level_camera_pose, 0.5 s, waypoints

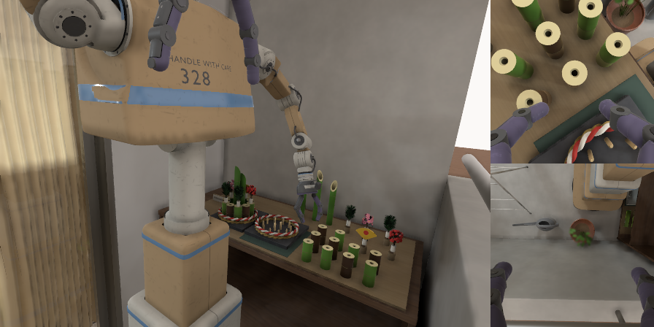R -34 -36 310, 0 100 0, 59 0 81, 126, tips 0 -74 146, 0 74 147. L 280 436 969, 14 93 -34, -92 -1 -40, 55, tips 0 38 146, 0 -33 147. Base. Camera 560, 1 23 97, 100 -5 0
R491491328500600500559500581126t500500500i500500500 L570609492514593466408499460055t500500500i500500500 B500500500

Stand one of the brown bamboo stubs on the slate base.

R491491327 L573613482515588456405500467052t500497500i500499500
